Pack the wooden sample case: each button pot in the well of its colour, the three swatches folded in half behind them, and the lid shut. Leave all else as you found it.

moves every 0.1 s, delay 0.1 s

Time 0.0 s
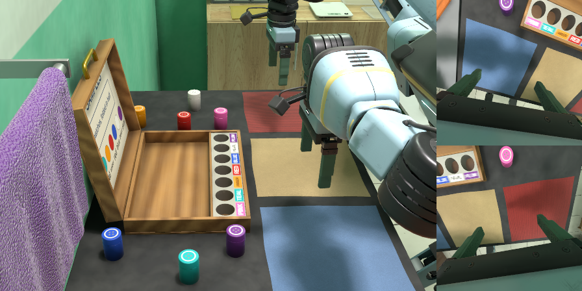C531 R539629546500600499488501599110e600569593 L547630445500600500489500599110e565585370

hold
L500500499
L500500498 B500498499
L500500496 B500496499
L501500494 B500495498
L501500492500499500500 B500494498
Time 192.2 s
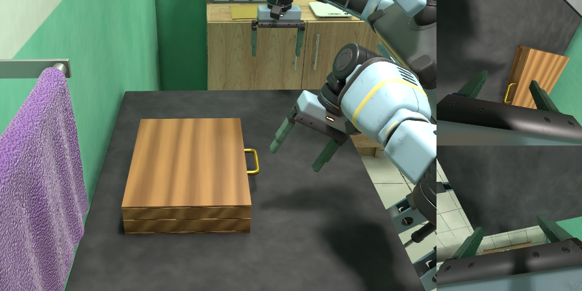C531 R541628579500600500400500497110e578596644 L539634458456590499410456497088e584598384

L510489465500500486508
L508491469500500488500
L506494474500500490500
L504496481500500493500
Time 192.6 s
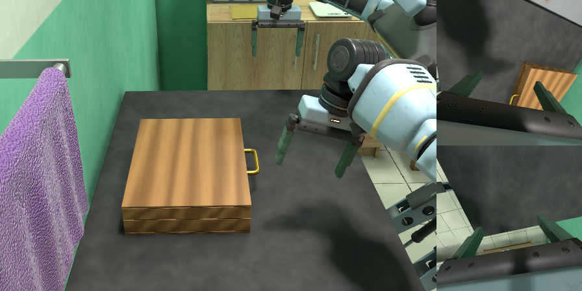C531 R541628579500600500400500497110e578596644 L543629443475597500403475497107e594598378

L502498488500500495500
L501499494
hold
hold
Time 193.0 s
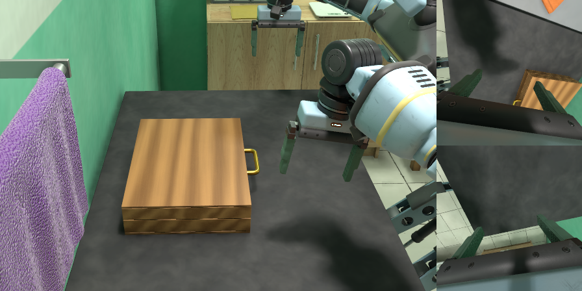C531 R541628579500600500400500497110e578596644 L545628437483599500401483497107e597598376

hold
hold
hold
hold
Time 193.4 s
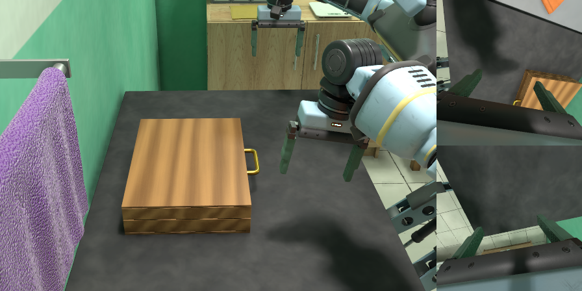C531 R541628579500600500400500497110e578596644 L545628437483599500401483497107e597598376

hold
hold
hold
hold
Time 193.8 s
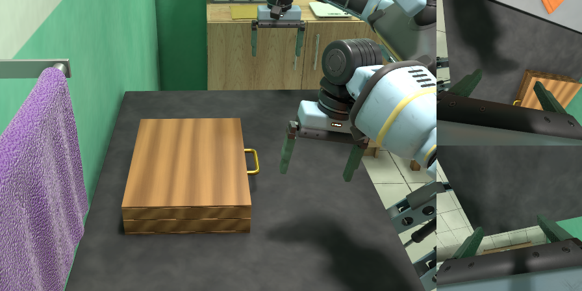C531 R541628579500600500400500497110e578596644 L545628437483599500401483497107e597598376

done
